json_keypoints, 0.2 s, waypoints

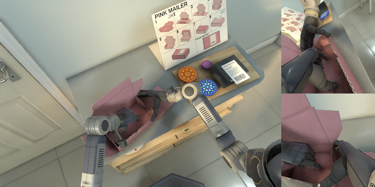R 507 -54 46, -20 80 -57, 98 16 -12, 96, tips 27 -26 114, 21 125 113, 3 131 115, -12 122 112, -28 117 92. L 477 30 16, 1 0 -100, -25 97 -1, 52, tips 14 0 124, 14 -91 125, 6 -43 73, -9 -41 64, -21 -39 58. Base. Camera 166 83 915, 43 -17 -89, -46 -89 -6
{"right": {"points": [531.2, -149.9, 114.5, 450.2, -63.9, 52.8, 563.8, -45.1, 39.0], "thumb": [26.6, -26.0, 114.5], "index": [20.5, 125.5, 112.6], "middle": [3.1, 130.8, 115.1], "ring": [-12.1, 122.2, 112.2], "little": [-28.1, 117.2, 92.2]}, "left": {"points": [476.0, 30.8, 136.2, 468.2, 65.1, 16.0, 486.0, -4.6, 16.5], "thumb": [14.5, -0.4, 123.8], "index": [14.4, -91.2, 125.2], "middle": [6.2, -43.4, 73.0], "ring": [-9.5, -40.7, 64.3], "little": [-20.9, -39.0, 58.5]}, "base": [0.0, 0.0, 0.000]}

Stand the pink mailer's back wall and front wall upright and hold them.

{"right": {"points": [532.3, -147.5, 111.4, 451.9, -61.9, 48.4, 565.6, -42.7, 36.2], "thumb": [21.3, -21.2, 116.8], "index": [27.0, 122.8, 114.6], "middle": [3.2, 131.7, 114.4], "ring": [-12.1, 122.1, 112.2], "little": [-28.0, 117.5, 91.9]}, "left": {"points": [477.4, 30.5, 130.7, 468.1, 65.2, 10.9, 486.1, -2.6, 10.5], "thumb": [15.3, -1.8, 124.2], "index": [14.7, -91.1, 125.5], "middle": [6.2, -43.4, 73.1], "little": [-20.7, -39.1, 58.6]}, "base": [0.1, 0.0, 0.000]}
